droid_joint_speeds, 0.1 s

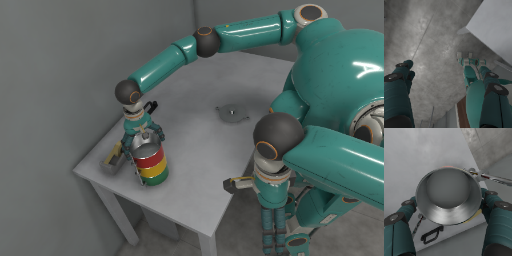R joints 99 22 -80 45 94 -85 15, 599 -32 164, 1 0 -100, 88 47 1, 113, tips 0 -65 146, 12 65 147, -12 65 148. L joints 25 121 5 129 -54 86 -48, 286 334 340, 0 0 -100, 0 -100 0, 126, tips 0 75 145, 12 -74 147, -12 -74 147. Torso joints 473. Base. Camera 393 614 903, 4 -69 -72, -99 4 -10

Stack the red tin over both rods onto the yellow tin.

[0.02, 0.03, 0.01, 0.05, 0.00, -0.02, 0.03, 0.07, 0.000, -0.017, -0.001, 0.000, 0.019, 0.000, 0.000, 0.019, 0.000, 0.04, -0.02, -0.02, 0.01, -0.01, 0.01, 0.01, 0.00, 0.000, 0.000, 0.000, 0.000, 0.000, 0.000, 0.000, 0.000, 0.000, 0.000, 0.000, 0.000, 0.00]
